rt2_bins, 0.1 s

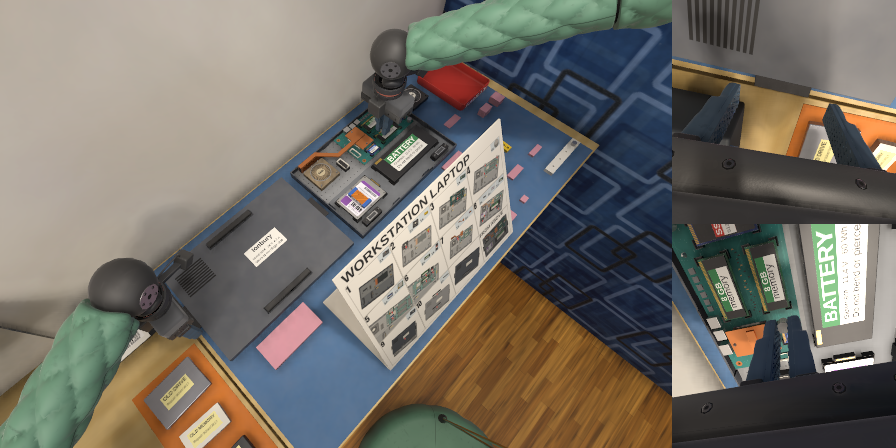R 748 -493 81, 0 0 -100, -100 -1 0, 9. L 729 114 68, 0 0 -100, -100 0 0, 80. Base. Camera 401 -6 793, 31 -29 -90, -71 -70 -2

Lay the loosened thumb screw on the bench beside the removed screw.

0 114 116 127 128 128 128 255 128 128 128 128 128 128 69 128 128 128
